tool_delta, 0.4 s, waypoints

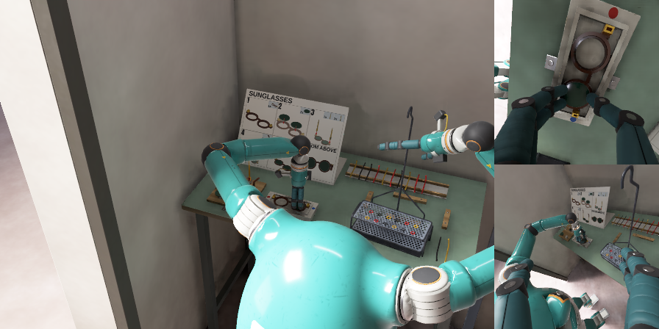R 389 829 1199, -48 58 65, 87 37 32, 126, tips 0 -75 146, 12 74 147, -12 74 147. L 143 1269 1528, -1 100 -3, 17 3 98, 28, tips 0 23 146, 12 -21 147, -12 -23 147. Base. Camera 1312, -2 58 81, 100 3 0

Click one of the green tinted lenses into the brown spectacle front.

R500500500 L500500497500500500487t500494500i500504500m500506500 B500500500
